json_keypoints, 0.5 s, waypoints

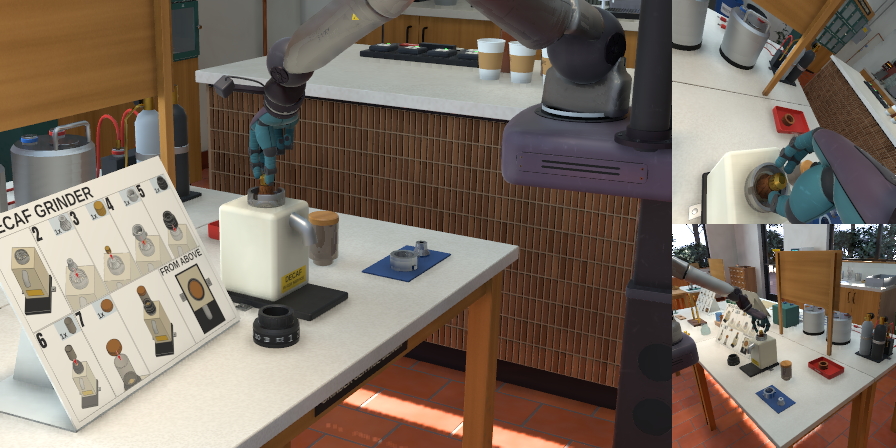R 569 73 221, 0 -1 -100, 66 -75 1, 30, tips 15 25 124, 24 70 125, 6 69 125, -10 40 62, -22 40 57. Base. Camera -216 1616 675, 37 -88 -30, -92 -39 1
{"arm": {"points": [569.2, 74.2, 341.2, 553.0, 92.1, 221.1, 585.5, 54.7, 221.3], "thumb": [14.5, 24.8, 124.3], "index": [23.6, 69.5, 125.5], "middle": [6.3, 69.1, 124.9], "ring": [-10.1, 40.2, 61.8], "little": [-21.5, 39.6, 56.8]}, "base": [0.0, 0.0, 0.000]}

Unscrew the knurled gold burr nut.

{"arm": {"points": [569.3, 74.0, 340.6, 570.2, 98.4, 220.6, 569.6, 49.1, 220.7], "thumb": [14.5, 25.0, 124.3], "index": [23.5, 69.7, 124.8], "middle": [6.2, 69.2, 124.8], "ring": [-10.0, 40.1, 65.3], "little": [-20.9, 39.1, 59.2]}, "base": [-0.1, 0.0, 0.000]}
